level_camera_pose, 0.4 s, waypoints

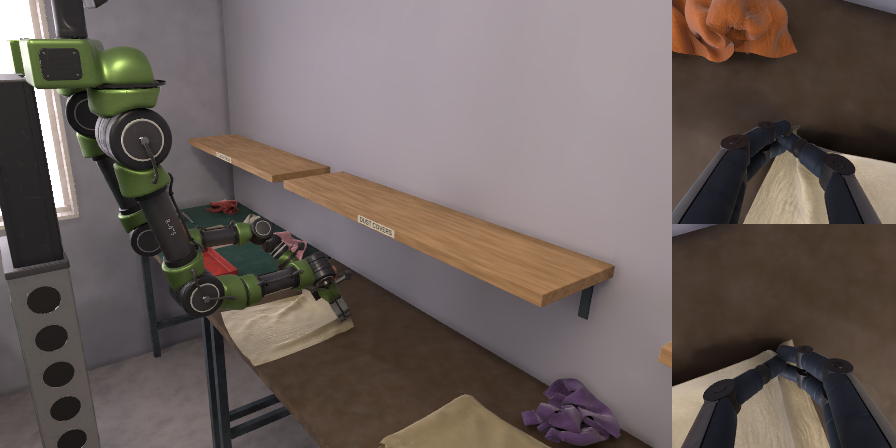R 23 778 1399, 43 88 19, 39 0 -92, 0, tips 0 -6 142, 12 2 144, -12 2 145. L -117 777 1610, 34 88 33, 70 0 -72, 0, tips 0 3 144, 12 -1 147, -12 -3 146. Base. Camera 1607, 0 33 94, 100 0 0
R506695600543588519539500408000t500500500i500500500m500500500 L471694652534588533570500428000t500500500i500500500m500500500 B500500500

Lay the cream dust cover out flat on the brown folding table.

R512700603542588521546500411000t500515492i500489494m500486492 L476699657536588530564500423000t500477486i500519489m500517491
